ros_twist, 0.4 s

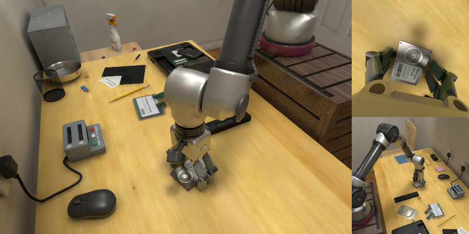R 770 202 10, -1 0 -100, 34 -94 0, 89. Camera 928 559 515, -26 -73 -64, -93 38 -5

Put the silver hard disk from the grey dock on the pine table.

twist: {linear: {x: 0.001, y: 0.002, z: 0.009}, angular: {x: 0.01, y: -0.01, z: -0.01}}
gripper: {position: 0.049}
